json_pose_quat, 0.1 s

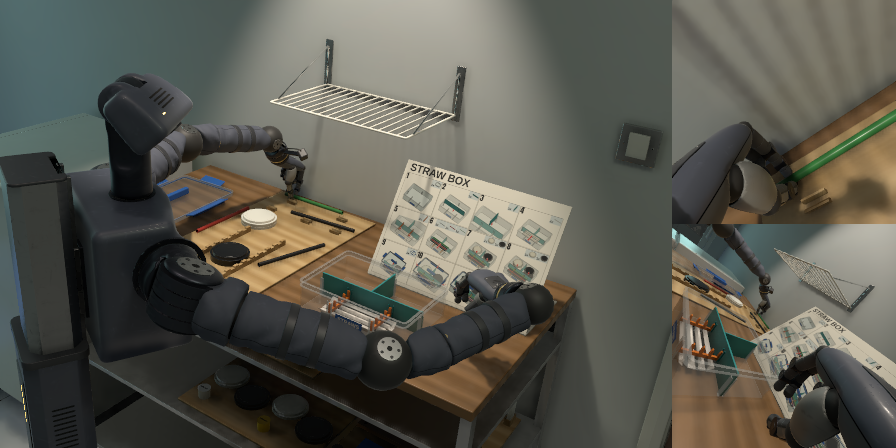R 657 -227 915, 9 49 -87, 14 86 50, 26, tips 15 26 124, 24 67 125, 6 67 125, -10 40 66, -22 39 59. L 678 618 825, 0 0 -100, -88 -48 0, 0, tips 15 -37 125, 16 -57 125, 7 -44 67, -10 -40 59, -21 -40 53. Base. Camera -247 -1222 1705, 46 78 -43, 87 -48 6
{"right": {"position": [0.657, -0.227, 0.915], "rotation": [0.024, 0.079, 0.963, 0.257], "gripper": 0.026, "thumb": [0.015, 0.026, 0.124], "index": [0.024, 0.067, 0.125], "middle": [0.006, 0.067, 0.125], "ring": [-0.010, 0.040, 0.066], "little": [-0.022, 0.039, 0.059]}, "left": {"position": [0.678, 0.618, 0.825], "rotation": [0.002, -0.861, 0.509, 0.001], "gripper": 0.000, "thumb": [0.015, -0.037, 0.125], "index": [0.016, -0.057, 0.125], "middle": [0.007, -0.044, 0.067], "ring": [-0.010, -0.040, 0.059], "little": [-0.021, -0.040, 0.053]}, "base": [0.000, 0.000, 0.000]}

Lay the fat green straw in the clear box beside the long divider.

{"right": {"position": [0.657, -0.227, 0.916], "index": [0.024, 0.068, 0.126], "middle": [0.006, 0.068, 0.125], "ring": [-0.010, 0.041, 0.066], "little": [-0.021, 0.039, 0.060]}, "left": {"position": [0.678, 0.618, 0.834], "rotation": [0.007, -0.858, 0.513, -0.003], "thumb": [0.016, -0.045, 0.122], "index": [0.017, -0.050, 0.123], "middle": [0.007, -0.044, 0.065], "ring": [-0.010, -0.041, 0.058], "little": [-0.021, -0.041, 0.052]}}
